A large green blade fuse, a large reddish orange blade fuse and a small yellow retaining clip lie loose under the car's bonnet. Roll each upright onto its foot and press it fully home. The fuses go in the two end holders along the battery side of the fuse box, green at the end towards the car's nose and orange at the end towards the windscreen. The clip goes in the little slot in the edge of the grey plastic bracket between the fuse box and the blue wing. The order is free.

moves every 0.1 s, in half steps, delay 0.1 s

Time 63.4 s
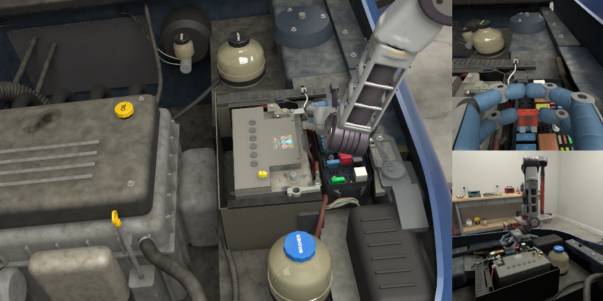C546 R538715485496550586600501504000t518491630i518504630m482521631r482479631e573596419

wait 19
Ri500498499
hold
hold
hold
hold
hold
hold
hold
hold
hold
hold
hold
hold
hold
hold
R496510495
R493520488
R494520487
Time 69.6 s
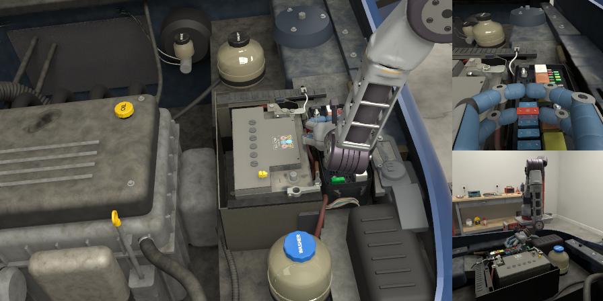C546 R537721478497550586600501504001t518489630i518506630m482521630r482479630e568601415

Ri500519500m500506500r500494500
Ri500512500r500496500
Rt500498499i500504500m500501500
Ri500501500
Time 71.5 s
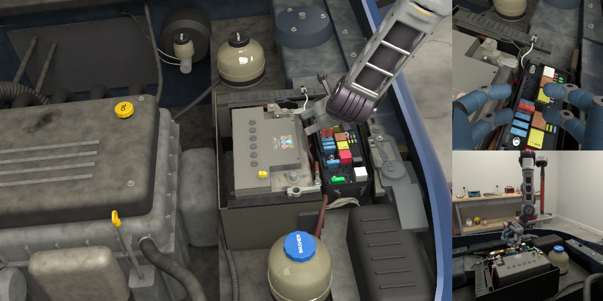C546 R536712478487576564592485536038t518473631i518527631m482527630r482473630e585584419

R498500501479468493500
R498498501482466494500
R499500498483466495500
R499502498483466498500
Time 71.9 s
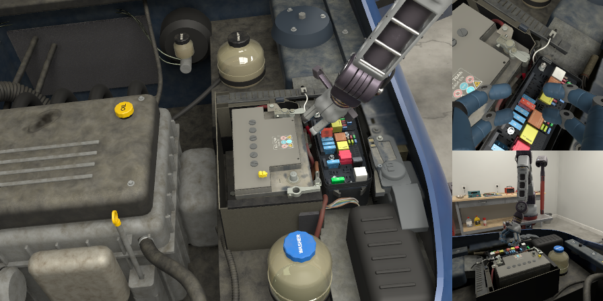C546 R535712478478585549580487559038t518473631i518527631m482527630r482473630e592580422

R499502498484464500500
R499502498487464503500
R500502497490466503500
R502502499491472502500
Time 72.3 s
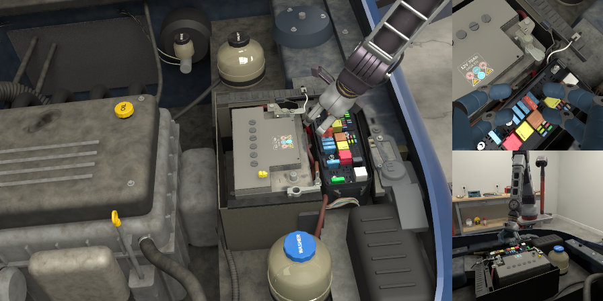C546 R534713477467589533562494578038t518473631i518527631m482527630r482473630e597579427

R502500499494478502500
R499500498495482504500
R500502500497484505500
R502504499496478508500
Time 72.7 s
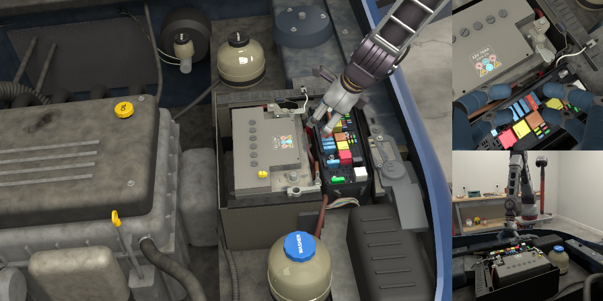C546 R534713476461589524548498588038t518473631i518527631m482527630r482473630e599578430

R502502496497470512500
R500502497498466514500
R502504499500464516500
R503506498501466517500
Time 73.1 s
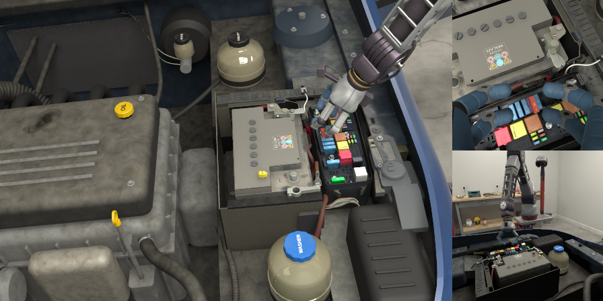C546 R534713475450585513528502596038t518473631i518527631m482527630r482473630e602579434

R505506496502468519500
R505506496504472517500
R503506498505476516500
R503508498504480515500
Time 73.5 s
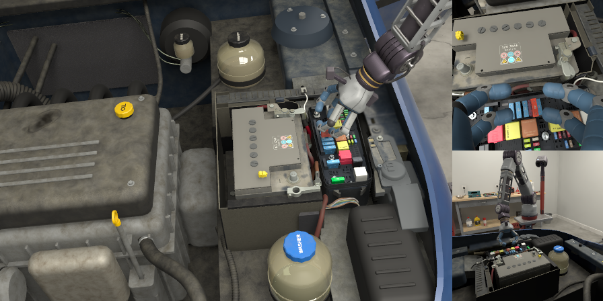C546 R535714474438578502506502600038t518473631i518527631m482527630r482473630e604582441

R502508499504486512500
R502504499503492508500
hold
hold
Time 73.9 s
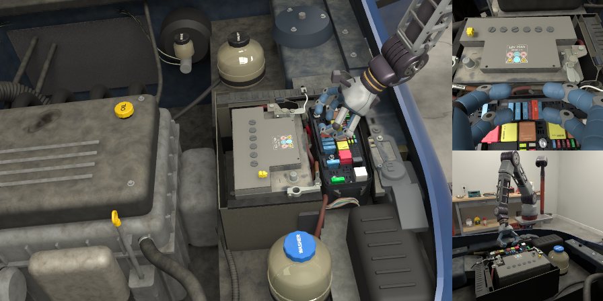C546 R535715474432573498497499600038t518473631i518527631m482527630r482473630e604584445

hold
Rm500492504r500508504
hold
Rm500491504r500509504
Rm500491503r500509503
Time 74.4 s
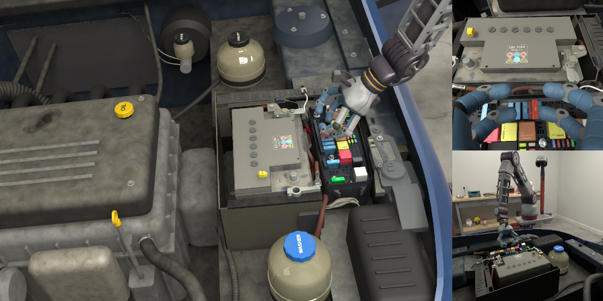C546 R535715474432573498497499600038t518473631i518527631m482521634r482478634e604584445

Rm500491503r500509503
Rm500492503r500509503
Rm500496503r500505503
Rm500500504r500500504
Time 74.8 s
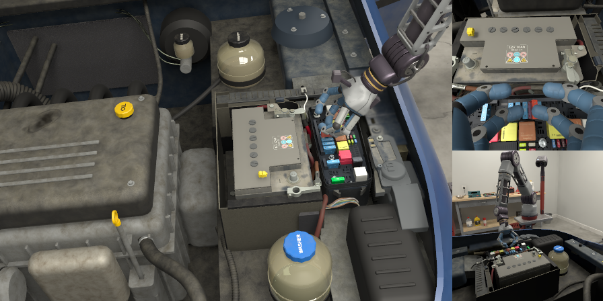C546 R535715474432573498497499600037t518473631i518527631m482512638r482488638e604584445

Rm500503505r500497505
Rm500504505r500495505
Rm500505505r500495505
Rm500505504r500495504
R500502503
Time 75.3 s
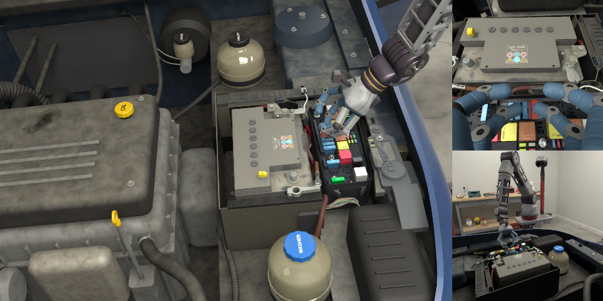C546 R535715474432573499497499600037t518473631i518527631m482516644r482484644e604584445

R502504509498498501500
R502508516
R501512514
R501516507
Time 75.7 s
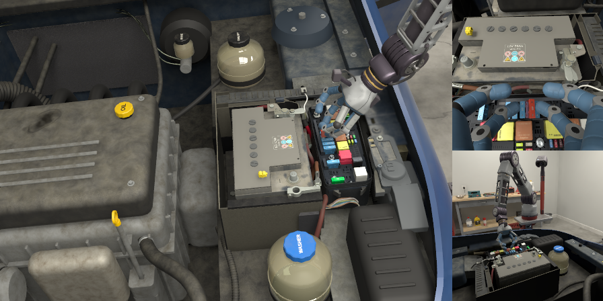C546 R535716476432573497496500600037t518473631i518527631m482519647r482481647e604585447

R500516503
R500514500
R499508496
R501502492
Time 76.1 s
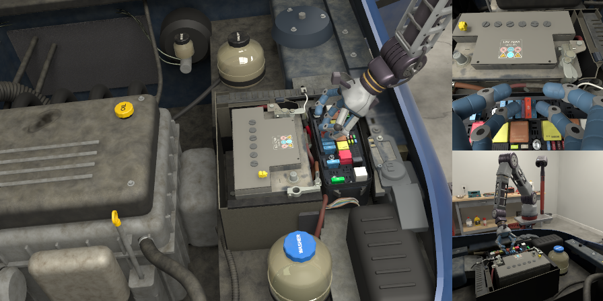C546 R535719477432573497496500600037t518473631i518527631m482519647r482481647e603588449

R501500489
R501500489
R500500487
R501498489
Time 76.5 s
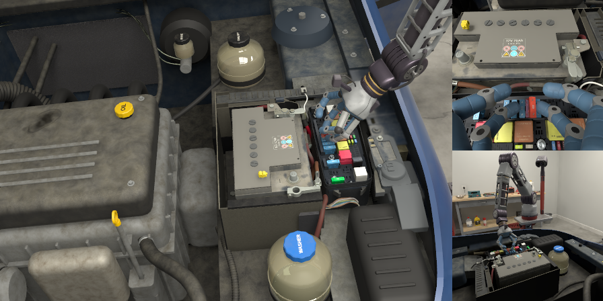C546 R535720475432573497496500600037t518473631i518527631m482519647r482481647e602588448

R499500493
R500500497
R500500500
R501500504
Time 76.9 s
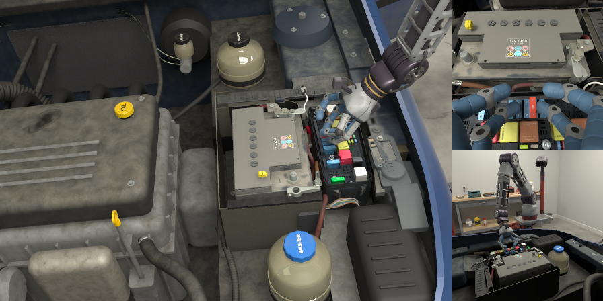C546 R535720473432573497496500600037t518473631i518527631m482519647r482481647e602587447

R499500506
R499500506
hold
hold
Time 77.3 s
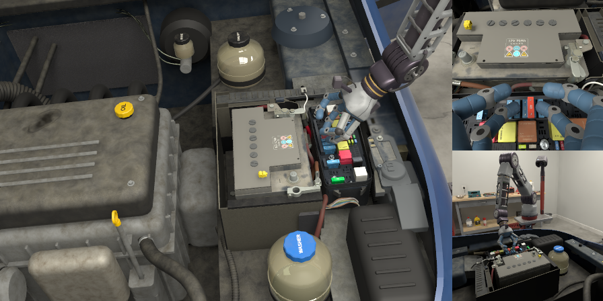C546 R535719474432573497496500600037t518473631i518527631m482519647r482481647e602587448

hold
R499498506499498498500
R501498507
hold
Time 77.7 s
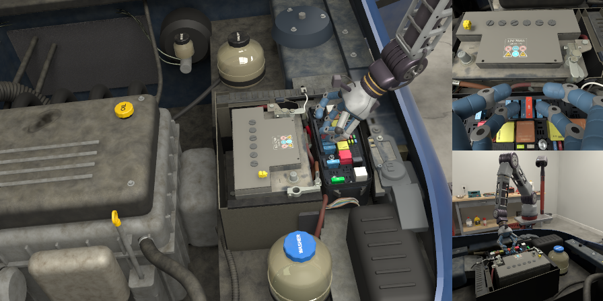C546 R535719475432573497495500600037t518473631i518527631m482519647r482481647e602587448

R500500500
hold
hold
Rm500485498r500515498
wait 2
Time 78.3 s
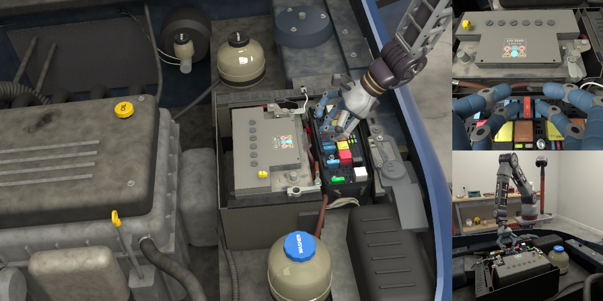C546 R535719475432573496495501600037t518473631i518527631m482517647r482482647e603587448

Rm500492498r500509498
Rm500487494r500514494
Rm500482491r500519491
Rm500480490r500520490
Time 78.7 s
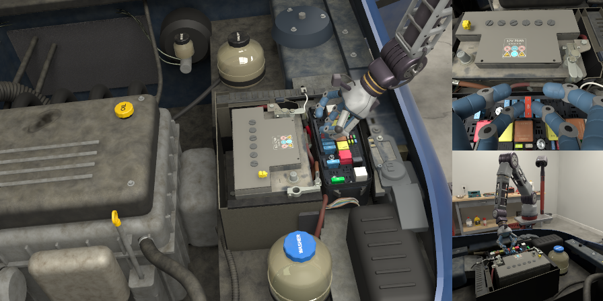C546 R535719475432573496495501600037t518473631i518527631m482510647r482490647e603587448

Rm500480490r500520490
hold
hold
R500486503
R499472508
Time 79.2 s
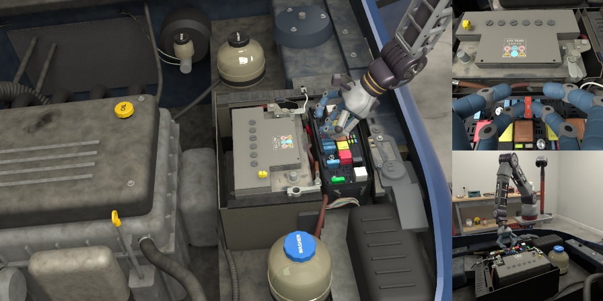C546 R535719475432573496495501600038t518473631i518527631m482510646r482491646e603587448

R498464527
R496470549
R497484567
R496500569
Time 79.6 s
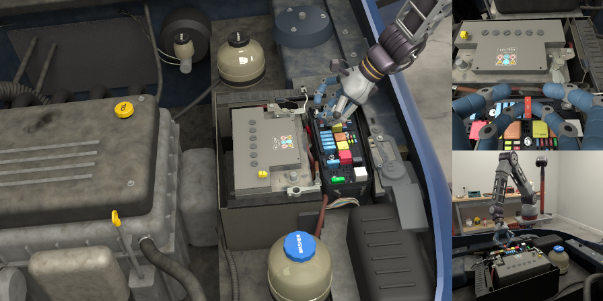C546 R535712482432573496495501600038t518473631i518527631m482509646r482491646e606585447

R498520552
R499534531
R500536513
R499528506
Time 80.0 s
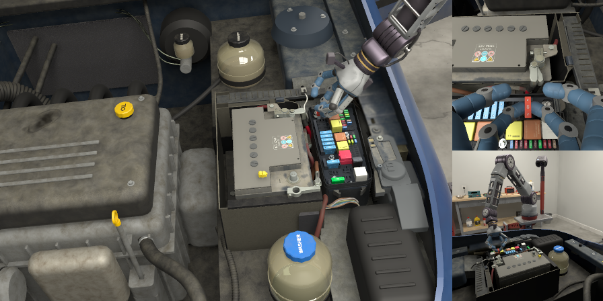C546 R535717492432574496495501600038t518473631i518527631m482509646r482491646e606590454

hold
R500504500
hold
hold
R500502500
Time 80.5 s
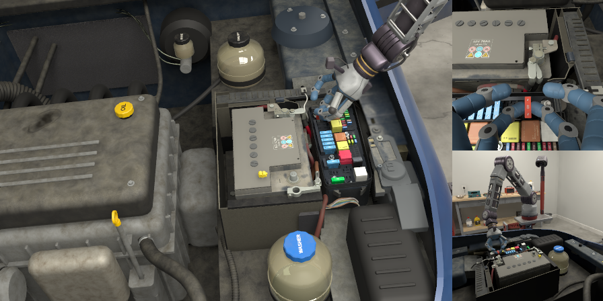C546 R535720492432573496495501600038t518473631i518527631m482509646r482491646e605593456

R498504501496500495500
R498508504493500491500
R497510505490500487500
R497510505491500489500
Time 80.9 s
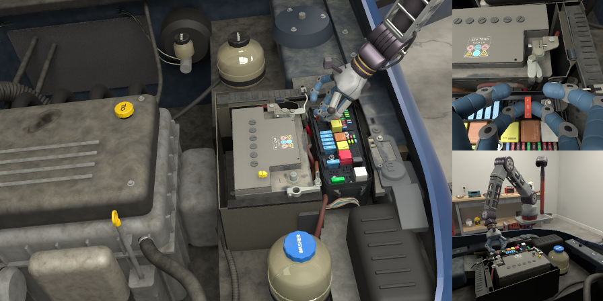C546 R535721493436576494495504600038t518473631i518527631m482509646r482491646e604593456

hold
R500504500
hold
R500500500
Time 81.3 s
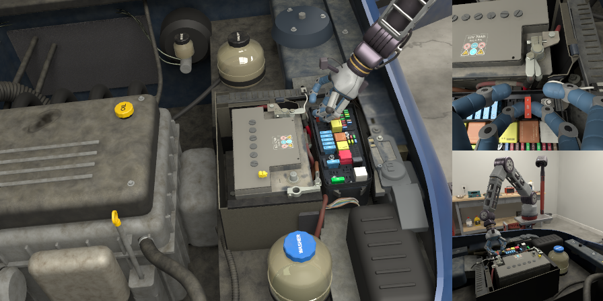C546 R534722493439578491495507600038t518473631i518527631m482509646r482491646e603595457

hold
hold
hold
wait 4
R500502500500500497500
